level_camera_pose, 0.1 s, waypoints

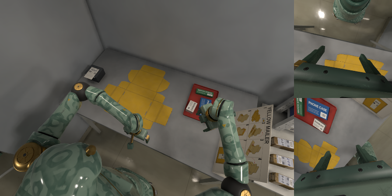R 254 740 292, -8 99 14, 28 16 -95, 80. L -85 826 244, 0 100 0, -91 0 42, 110. Base. Camera 1029, -3 86 51, 100 4 0
R564685323492599514528516405080 L479706311500600500409500542110 B500500500

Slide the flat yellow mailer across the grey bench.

L479707311 B458563499
